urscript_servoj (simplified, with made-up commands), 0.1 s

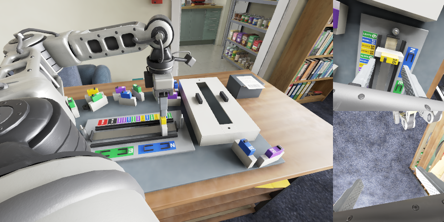R joints 10 121 17 111 -50 101 -153, 298 -358 301, 0 0 -100, 0 100 0, 110. L joints 94 85 -83 125 -83 99 9, 326 347 125, 0 0 -100, -53 -85 0, 55. Torso joints 378. Base. Head 49 40. Camera 96 64 410, 51 58 -64, 75 -66 0
right: servoj([0.1668, 2.1184, 0.2964, 1.9447, -0.8811, 1.7618, -2.6621])
right: rq_move(0)
left: servoj([1.6420, 1.4799, -1.4471, 2.1780, -1.4528, 1.7230, 0.1499])
left: rq_move(128)
set_torso([0.378])
set_base([0.000, 0.000, 0.0000])
set_head([0.8497, 0.6987])

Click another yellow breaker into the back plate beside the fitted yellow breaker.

left: servoj([1.6751, 1.5156, -1.4058, 2.1613, -1.4131, 1.7953, 0.1583])
set_base([0.000, 0.000, -0.0003])
set_head([0.8481, 0.6987])
